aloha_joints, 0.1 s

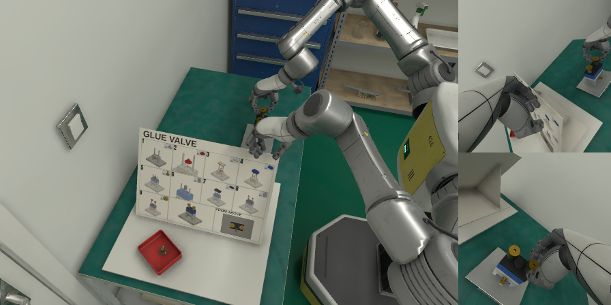R joints 112 65 -108 110 -105 51 -107, 606 -165 157, -1 1 -100, 100 7 -1, 17, tips 16 34 134, 26 67 135, 7 68 135, -11 43 69. L joints 114 80 -88 134 85 -64 66, 551 170 318, 0 1 -100, -95 30 0, 24, tips 15 -30 134, 25 -71 135, 6 -71 135, -11 -72 131. Torso joints 643. Base. Camera 537 729 963, 13 -63 -77, -97 -23 2
[1.991, 1.392, -1.534, 2.345, 1.484, -1.118, 1.158, 0.23, 0.015, -0.030, 0.134, 0.025, -0.071, 0.135, 0.006, -0.071, 0.135, -0.011, -0.072, 0.131, 1.955, 1.130, -1.890, 1.924, -1.838, 0.891, -1.864, 0.17, 0.016, 0.034, 0.134, 0.026, 0.067, 0.135, 0.007, 0.068, 0.135, -0.011, 0.043, 0.069, 0.643, 0.000, 0.000, 0.000]

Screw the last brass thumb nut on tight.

[1.990, 1.392, -1.535, 2.344, 1.484, -1.117, 1.158, 0.23, 0.016, -0.030, 0.134, 0.025, -0.071, 0.135, 0.006, -0.071, 0.135, -0.011, -0.072, 0.131, 1.990, 0.992, -1.886, 1.894, -1.846, 1.205, -1.370, 0.01, 0.017, 0.051, 0.128, 0.024, 0.056, 0.132, 0.006, 0.060, 0.131, -0.011, 0.043, 0.066, 0.643, 0.000, 0.000, 0.000]
